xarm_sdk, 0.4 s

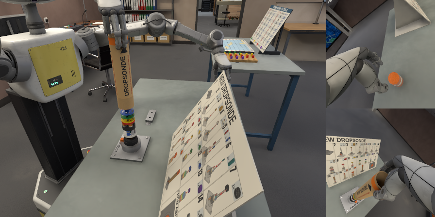R 542 -73 432, 0 0 -100, 72 -69 -1, 49, tips 13 16 134, 25 82 135, 7 82 135, -11 47 60. L 778 454 134, 1 0 -100, -72 69 0, 62, tips 12 -12 133, 26 -90 135, 7 -90 136, -11 -43 71. Base. Camera 933 -574 566, -37 77 -52, 90 43 -1
right.set_servo_cartesian([542.0, -73.1, 432.1, -179.7, 0.1, 46.3])
right.set_gripper_position(404)
right.move_thumb(13.0, 16.5, 133.6)
right.move_index(25.2, 81.7, 135.1)
right.move_middle(6.6, 82.1, 135.3)
right.move_ring(-10.8, 46.6, 60.3)
left.set_servo_cartesian([777.6, 454.2, 134.4, -179.9, 0.3, -133.7])
left.set_gripper_position(510)
left.move_thumb(12.3, -11.8, 133.5)
left.move_index(25.9, -90.2, 135.3)
left.move_middle(6.8, -90.4, 135.5)
left.move_ring(-10.7, -43.2, 70.9)
base.move(0.0, 0.0, 0.0)

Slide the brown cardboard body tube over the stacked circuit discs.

right.set_servo_cartesian([541.7, -73.2, 417.5, -179.7, 0.1, 46.3])
right.set_gripper_position(284)
right.move_thumb(12.0, 38.5, 129.6)
right.move_index(24.7, 69.8, 133.1)
right.move_middle(6.4, 72.1, 132.9)
right.move_ring(-10.7, 46.7, 60.4)
left.set_servo_cartesian([777.4, 454.1, 134.5, -179.9, 0.3, -133.7])
left.set_gripper_position(514)
left.move_thumb(12.1, -11.7, 133.5)
left.move_index(25.9, -90.4, 135.3)
left.move_middle(6.8, -91.0, 135.5)
left.move_ring(-10.7, -43.2, 71.0)
